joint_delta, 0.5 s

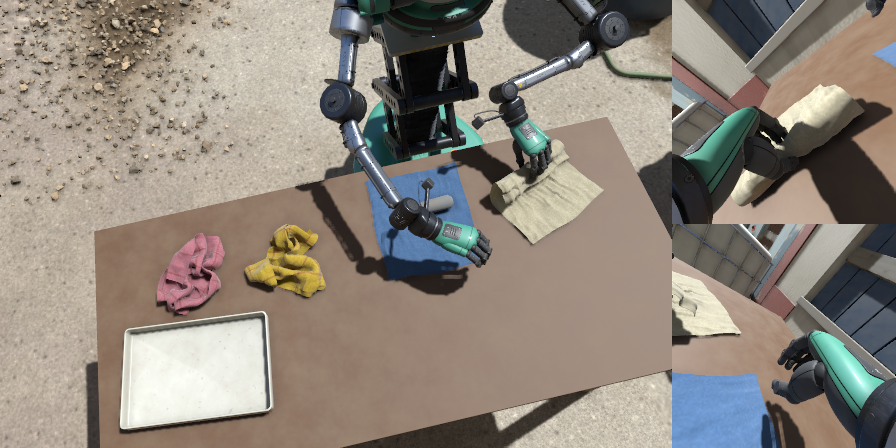R joints 69 25 -55 50 113 -45 -66, 705 -88 873, 25 39 -88, 47 75 47, 24, tips 15 27 124, 21 66 125, 4 66 125, -13 67 122, -27 69 109. L joints 58 43 -78 122 -1 -96 91, 500 135 839, 32 14 -94, -88 -32 -35, 24, tips 18 -25 125, 21 -64 127, 4 -63 127, -13 -59 121, -27 -55 109. Torso joints 227. Base. Camera 1146 -445 2154, -42 3 -91, 21 97 -7

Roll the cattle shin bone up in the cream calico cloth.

R500500500500500500500501t500499500i500501500m500501500l499499500 L467470410490290448558485t500472491i500517494m500511496r501501500l500500500 B500500500
